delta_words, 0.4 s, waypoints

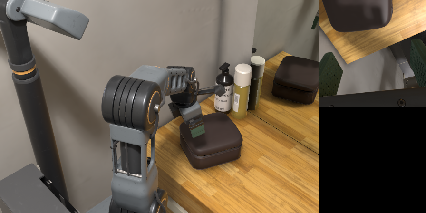R 64 926 1032, 17 96 24, 37 16 -91, 94. Camera 1967, -2 65 76, 100 3 0

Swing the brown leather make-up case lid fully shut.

done
